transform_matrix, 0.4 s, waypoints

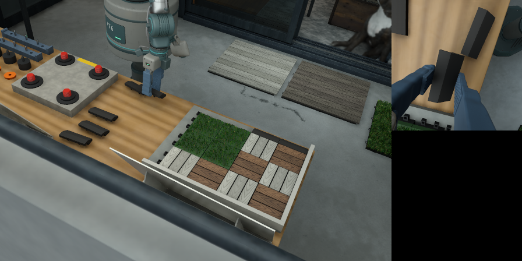R 309 461 66, 9 1 -100, -97 -23 -9, 42. Base. Camera 1047 1315 919, -55 -47 -68, -71 70 8
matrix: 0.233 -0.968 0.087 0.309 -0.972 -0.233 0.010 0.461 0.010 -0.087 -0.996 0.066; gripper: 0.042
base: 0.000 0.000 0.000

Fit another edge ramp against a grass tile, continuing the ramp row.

matrix: 0.265 -0.932 0.246 0.229 -0.964 -0.258 0.062 0.592 0.006 -0.254 -0.967 0.066; gripper: 0.032
